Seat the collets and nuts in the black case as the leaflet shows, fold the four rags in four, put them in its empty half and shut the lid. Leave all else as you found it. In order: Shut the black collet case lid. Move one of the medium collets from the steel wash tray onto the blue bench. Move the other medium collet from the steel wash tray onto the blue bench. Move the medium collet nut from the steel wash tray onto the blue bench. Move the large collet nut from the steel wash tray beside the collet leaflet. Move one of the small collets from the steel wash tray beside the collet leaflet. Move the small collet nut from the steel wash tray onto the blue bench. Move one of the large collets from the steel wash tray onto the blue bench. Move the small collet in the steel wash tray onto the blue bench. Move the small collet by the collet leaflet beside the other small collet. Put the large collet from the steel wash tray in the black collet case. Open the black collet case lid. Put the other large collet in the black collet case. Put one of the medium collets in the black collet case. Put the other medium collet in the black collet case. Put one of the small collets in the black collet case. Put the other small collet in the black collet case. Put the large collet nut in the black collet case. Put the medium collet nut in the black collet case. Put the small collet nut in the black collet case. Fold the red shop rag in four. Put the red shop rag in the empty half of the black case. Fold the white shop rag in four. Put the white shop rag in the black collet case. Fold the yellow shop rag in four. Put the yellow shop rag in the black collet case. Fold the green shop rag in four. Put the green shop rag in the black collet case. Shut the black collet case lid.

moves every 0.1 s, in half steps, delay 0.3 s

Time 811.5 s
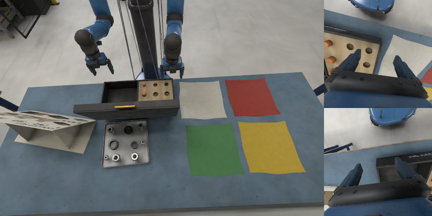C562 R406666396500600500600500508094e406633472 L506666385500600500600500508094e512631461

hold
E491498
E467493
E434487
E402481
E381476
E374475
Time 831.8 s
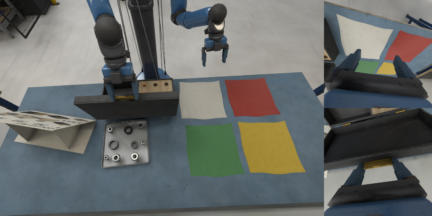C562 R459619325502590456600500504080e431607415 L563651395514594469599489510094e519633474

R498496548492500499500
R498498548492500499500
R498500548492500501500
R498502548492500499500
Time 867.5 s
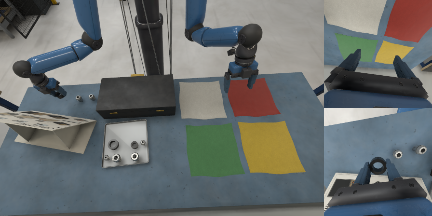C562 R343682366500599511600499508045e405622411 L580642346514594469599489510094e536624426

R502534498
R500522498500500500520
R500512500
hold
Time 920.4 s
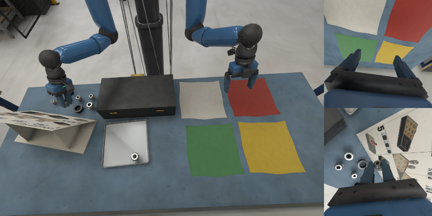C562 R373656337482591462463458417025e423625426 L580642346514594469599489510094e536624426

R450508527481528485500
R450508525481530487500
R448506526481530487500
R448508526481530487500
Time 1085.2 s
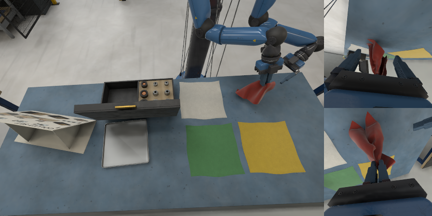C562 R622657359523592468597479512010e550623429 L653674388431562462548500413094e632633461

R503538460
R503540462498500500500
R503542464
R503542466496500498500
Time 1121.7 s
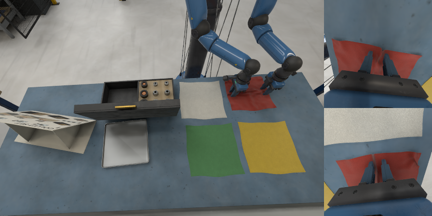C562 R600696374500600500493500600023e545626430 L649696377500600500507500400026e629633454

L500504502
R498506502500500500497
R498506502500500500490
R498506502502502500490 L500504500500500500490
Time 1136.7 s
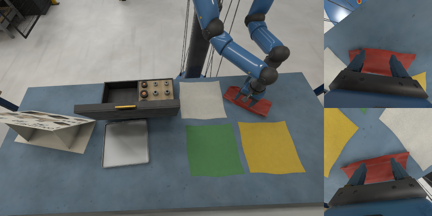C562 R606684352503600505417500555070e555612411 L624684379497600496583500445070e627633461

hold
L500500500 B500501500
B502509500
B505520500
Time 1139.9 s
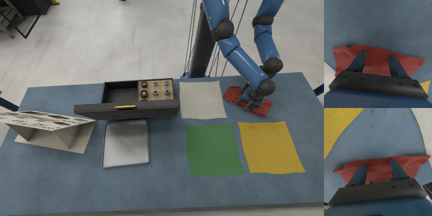C562 R613695353509598514414501551066e564611406 L624695372498600495586500449066e636633454

hold
hold
R498502500500500500503 L502502500500500498503
R498502500500500500494 L502502500500500500493
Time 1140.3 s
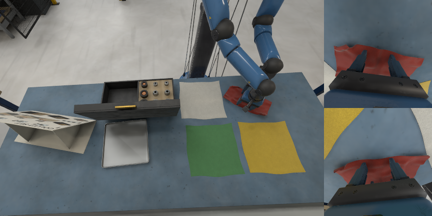C562 R613695353509598515414500551056e564611405 L624695372497600495586500449056e636633454

R500502500500500500490 L500502502500500500490
R500502500500500500490 L500502502500500500490
R500502500500500500490 L500502500500500500490
hold
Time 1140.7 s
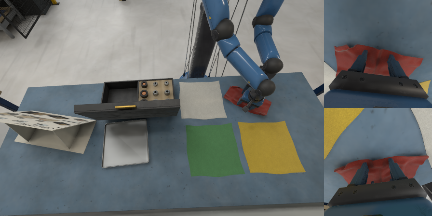C562 R613695353510598515414501551059e564611406 L624695372498600495586500449059e636633454

R500502500500500500503
R500502500500500500494 L502502500500500498493
R500502500500500500490
R500502500500500500490
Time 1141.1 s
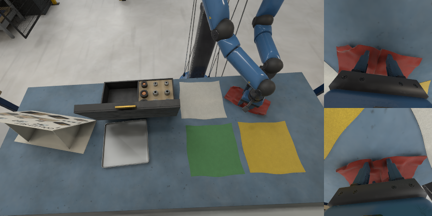C562 R613695353510598515414501551052e564611406 L624695372497600495586500449050e636633454

R500502502500500500490
hold
hold
R500502500 L500502502500500500503
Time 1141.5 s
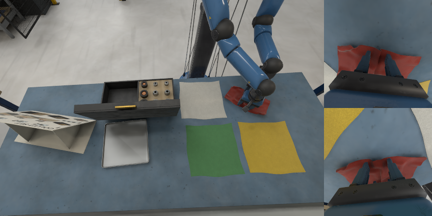C562 R613695353510598514414501551052e564611406 L624695372498600495586499449043e636633454

hold
R500502500502500500503
R498502500502500500494 L500502500502500500493
R498502500500500500490 L500502500502500500490
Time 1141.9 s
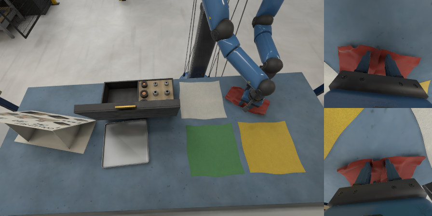C562 R613695353510598514414501551042e564611406 L624695372498600495586499449043e636633454

R500502500500500500490 L500502500500500500490
R500502500500500500490
hold
hold
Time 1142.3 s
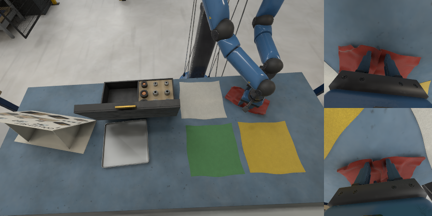C562 R613695353510598515414501551045e564611406 L624696372498600495586500449036e636633454

R500502500500500502503
hold
L502502500500500500503
R500502500500500500493 L502502500500500500495
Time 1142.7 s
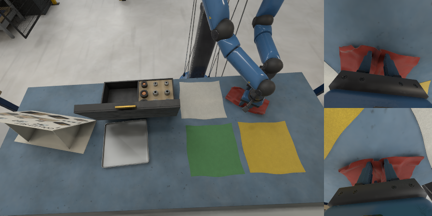C562 R613695353509598515414500551038e564611406 L624695372498600495586500449036e636633454

hold
hold
R500502500500500500490
hold
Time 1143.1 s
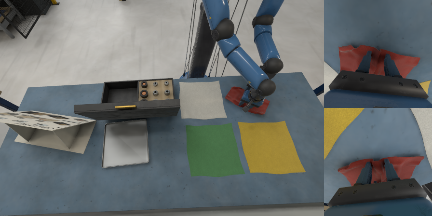C562 R613695353509599514414500551038e564611406 L624695372498600495586500449038e636633454

R498502502502500500503
R498502502502500500496 L500502502500500500493
R500502500500500500493
R500502500500500500490
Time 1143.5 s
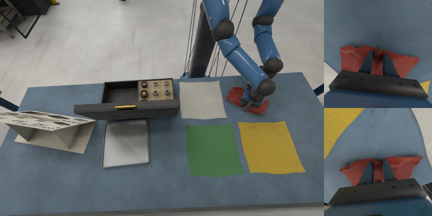C562 R613695353509598515414500551028e564611406 L624695372498600495586500449025e636633454

R500502500500500500490
R500502500500500500503
R500502500500500500493 L500502500500500500490
L500502500500500500490
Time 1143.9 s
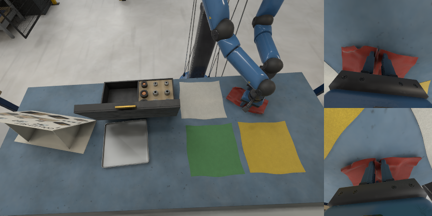C562 R613695353509598515414501551021e564611406 L624695372497600495586500449024e636633454

R498502502502500500490 L502502500502500500503
R500502500502500500490
R500502500500500502490
L500502502
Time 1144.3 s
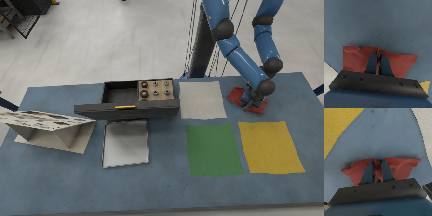C562 R613695353510598515414501551025e564611406 L624695372497600496586500449014e636633454

hold
hold
hold
hold
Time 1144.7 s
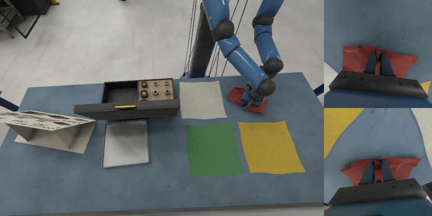C562 R613695353509599515414500551015e564611406 L624695372497600496586500449017e636633454

hold
hold
R500502500500502500503
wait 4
R498502500502500500497
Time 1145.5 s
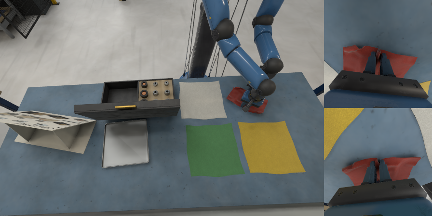C562 R613695353509599514414501552015e564611406 L624695372497600496586500449017e636633454

hold
R500502500
R500502502500500500509
hold
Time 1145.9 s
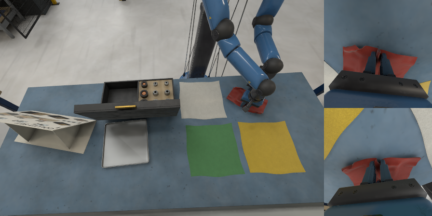C562 R613695352509598515414500552018e564611405 L624695372497600496586500449017e636633454

hold
hold
hold
R500502500
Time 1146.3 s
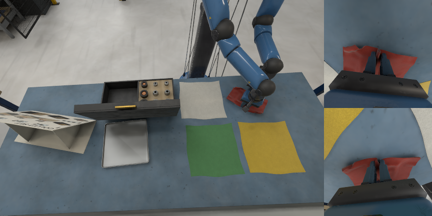C562 R613695353509598515414500552015e564611406 L624695372497600496586500449017e636633454

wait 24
R500502500500500500492 L500502500500500500491
R500502500500500500492 L500502500500500500491
R500502500500500500492 L500502500500500500491
R500502500500500500495
hold
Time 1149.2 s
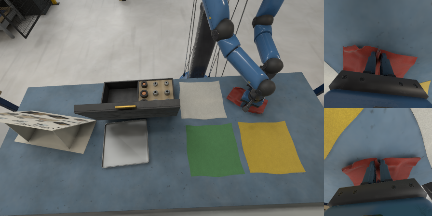C562 R613695353509598515414500552010e564611406 L624695372497600495586500449017e636633454

L502502502500500498495
hold
hold
R500502500500500500490
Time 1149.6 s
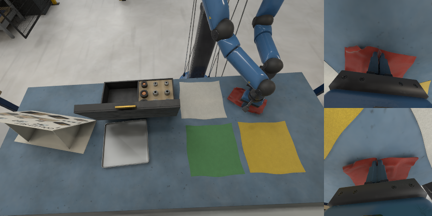C562 R613695353510598515414501552005e564611406 L624695372498600495586499449005e636633454

hold
hold
hold
hold
hold
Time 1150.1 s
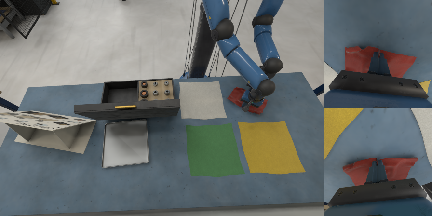C562 R613695353510598515414501552004e564611406 L624695372498600495586499449005e636633454

R500490500 L500490500
R500476500 L502476500500500502500
R500468500 L500468500
R498466502 L500466502
R498466500502498502500 L500466500
R500466500 L500466500500502502500
